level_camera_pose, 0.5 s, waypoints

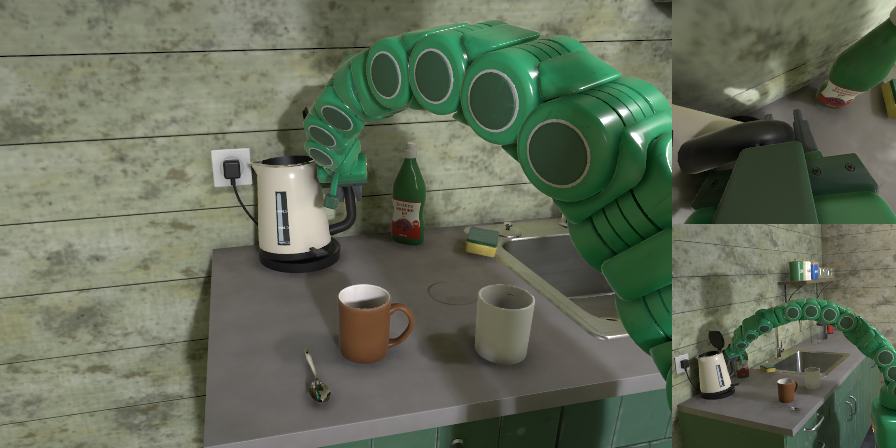R 24 329 1060, 15 71 69, 99 -9 -13, 28. Camera 466, -1 35 94, 100 2 0
R506582515515571569599491487028

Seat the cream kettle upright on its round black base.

R506581514516569570599490487000
